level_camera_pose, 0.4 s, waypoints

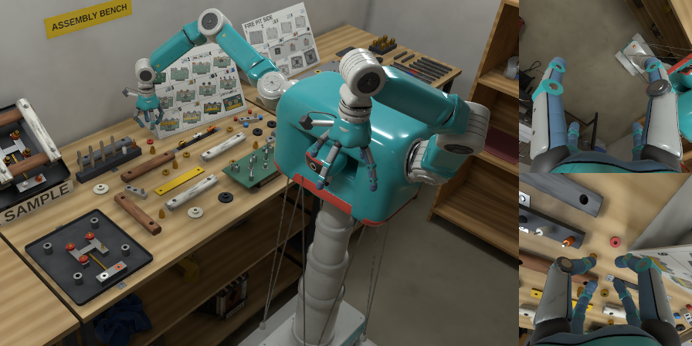R -334 1132 1709, 1 100 0, 90 -1 44, 39, tips 0 -26 123, 27 0 123, 0 26 123, -27 0 123. L 208 664 874, -1 100 0, -73 0 68, 126, tips 0 73 123, 73 0 123, 0 -73 123, -73 0 123. Base. Camera 1240, 4 62 79, 100 -6 0
R416783677501600500590499544039t500500500i500500500m500500500r500500500 L552666469499600500427500568126t500500500i500500500m500500500r500500500 B500500500

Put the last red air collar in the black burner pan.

R415785684500600500592500539039
